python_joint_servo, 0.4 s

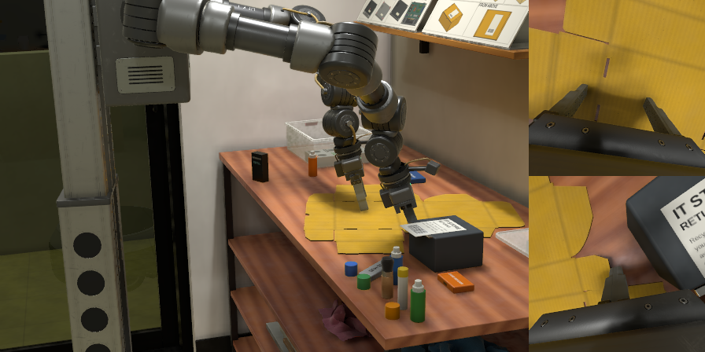R joints 80 16 -124 77 -43 -20 -17, 612 -169 809, 35 0 -94, -17 -98 -7, 0. L joints 79 12 -124 84 -46 -20 -29, 552 120 797, 26 -4 -97, -17 -99 0, 100. Torso joints 817. Base. Camera 149 -1831 1406, 8 96 -26, 100 -9 -3
right.servo_j([1.398, 0.271, -2.160, 1.350, -0.752, -0.352, -0.299])
right.gripper.move(0.000)
left.servo_j([1.383, 0.211, -2.161, 1.460, -0.801, -0.351, -0.501])
left.gripper.move(0.100)
torso.move(0.817)
base.move(0.000, 0.000, 0.000)

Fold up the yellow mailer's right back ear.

right.servo_j([1.415, 0.377, -2.108, 1.450, -0.606, -0.327, -0.334])
left.servo_j([1.368, 0.201, -2.166, 1.433, -0.791, -0.343, -0.514])
torso.move(0.816)
